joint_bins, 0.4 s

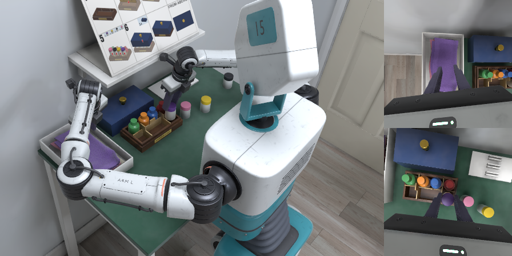R joints 74 39 -71 103 -114 94 -118, 519 -179 109, 25 -1 -97, -4 -100 0, 39. L joints 87 34 -83 85 78 -79 -122, 602 150 141, 30 -12 -95, 10 -98 15, 37. Torso joints 327. Base. Camera -263 754 1194, 41 -58 -70, -76 -64 8

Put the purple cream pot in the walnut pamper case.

125 129 126 128 125 125 128 70 128 128 128 128 128 128 128 74 128 128 128 128
